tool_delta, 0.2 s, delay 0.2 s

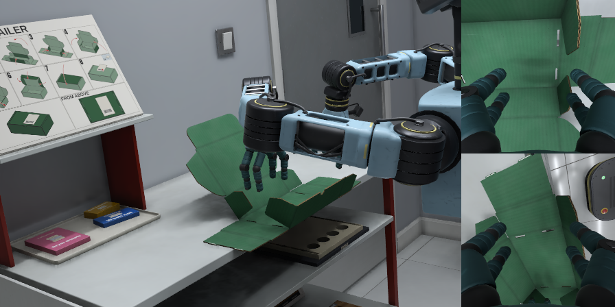R 221 455 1628, -13 98 14, 54 18 -82, 79, tips 19 -48 131, 19 48 131, -19 48 131, -19 -47 131. L 38 460 1494, 0 100 -1, -66 -1 -75, 80, tips 18 48 131, 19 -48 131, -19 -49 131, -19 49 131. Base. Camera 1412, -3 25 97, 99 11 0

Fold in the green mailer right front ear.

R535518511506496464501t500499500i500501500m500501500r500500500 L488472567501500494501t500500500i500500500m500500500r500500500 B500500500
